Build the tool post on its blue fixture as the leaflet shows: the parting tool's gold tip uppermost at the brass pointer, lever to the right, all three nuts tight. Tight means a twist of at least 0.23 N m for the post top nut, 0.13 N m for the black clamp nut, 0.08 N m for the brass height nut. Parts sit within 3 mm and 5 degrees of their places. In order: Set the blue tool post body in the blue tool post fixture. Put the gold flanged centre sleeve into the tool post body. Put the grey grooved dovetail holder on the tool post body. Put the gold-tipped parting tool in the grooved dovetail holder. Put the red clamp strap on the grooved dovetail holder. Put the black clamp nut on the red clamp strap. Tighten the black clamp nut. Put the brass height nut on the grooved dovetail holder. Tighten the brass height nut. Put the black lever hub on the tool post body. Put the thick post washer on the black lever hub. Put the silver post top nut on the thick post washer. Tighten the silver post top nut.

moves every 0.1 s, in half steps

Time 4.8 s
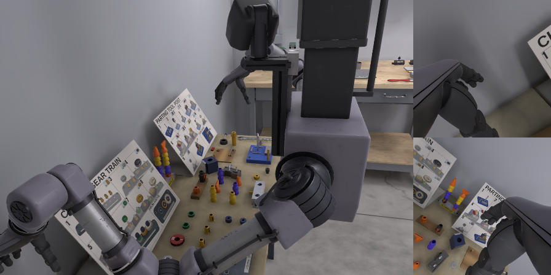C527 R515606528500600500404500527096t515488623i526605624m505606625r484606622l460602603e592597567 L394629365500600500596500473096t515512623i526395624m505394625r484394622l460398603e466644357

hold
R500496500e500496500 L500496500
R500488500e500488500 L500488500e500488500
R500476500e500476500 L500476500e500476500
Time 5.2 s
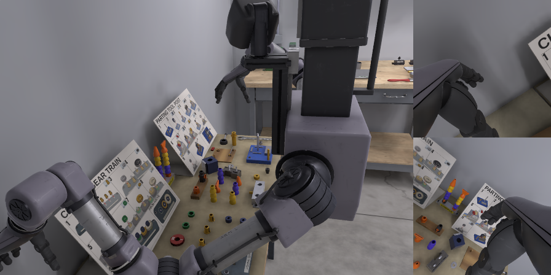C527 R515604528500600500404500527096t515488623i526605624m505606625r484606622l460602603e592596567 L394627365500600500596500473096t515512623i526395624m505394625r484394622l460398603e466643357

R500466500e500466500 L500466500e500466500
R500456500e526430489 L500456500e498456501
R499446498e551396476 L500448500e495450503
R500450500e528420485 L500452500e497452502
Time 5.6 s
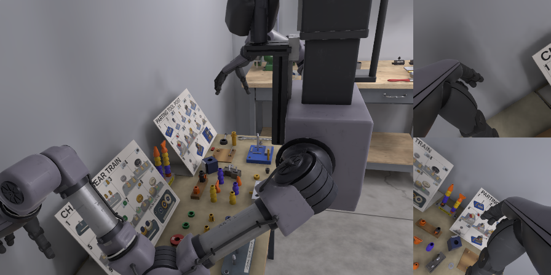C527 R515594528500600500404500527096t515488623i526605624m505606625r484606622l460602603e598582565 L394617365500600500596500473096t515512623i526395624m505394625r484394622l460398603e466635357

R498454501e503452498 L500454500e498456501
R497458499e497464502 L498458501e500458500
R500456500e505452497 L500456500e500458500
R502458499e500458500 L500458500e500458500
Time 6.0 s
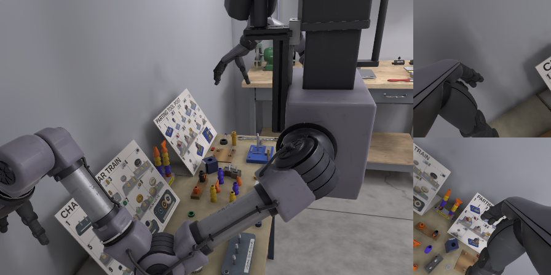C527 R515585528500600500404500527096t515488623i526605624m505606625r484606622l460602603e599571564 L394608365500600500596500473096t515512623i526395624m505394625r484394622l460398603e465625358

R499460498e498460501 L500458500e500460500
R499458498e502454499 L500458500e500458500
R500458500e497460502 L500458500e502458499
R500460500e491468505 L500460500e502458499
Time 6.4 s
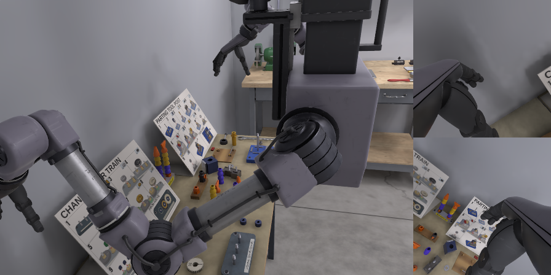C527 R515577528500600500404500527096t515488623i526605624m505606625r484606622l460602603e599563564 L394600365500600500596500473096t515512623i526395624m505394625r484394622l460398603e466617357

R500454500e500454500 L500454500e500456500
R500456500e500456500 L500456500e500456500
R500456500e497458502 L500458500e500456500
R498456501e498458501 L500458500e500456500
